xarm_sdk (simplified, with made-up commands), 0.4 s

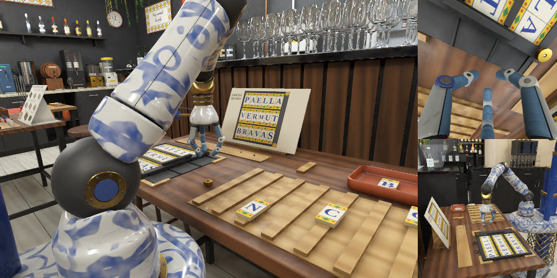R 483 226 48, 2 1 -100, 100 -8 2, 37, tips 0 -26 147, 23 13 147, -23 14 146. Base. Camera -63 -344 291, 68 69 -25, 70 -71 -4
arm.set_servo_cartesian([482.7, 226.0, 47.8, 179.0, -0.7, 85.5])
arm.set_gripper_position(220)
arm.move_thumb(0.0, -26.3, 146.9)
arm.move_index(22.7, 13.4, 146.5)
arm.move_middle(-22.7, 13.7, 146.3)
base.move(0.0, 0.0, 0.0)

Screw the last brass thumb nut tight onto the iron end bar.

arm.set_servo_cartesian([416.3, 156.0, 46.3, 180.2, -0.1, 109.7])
arm.set_gripper_position(219)
arm.move_thumb(0.0, -25.6, 146.9)
arm.move_index(22.4, 13.7, 146.5)
arm.move_middle(-22.5, 14.1, 146.2)
base.move(0.0, 0.1, 0.0)
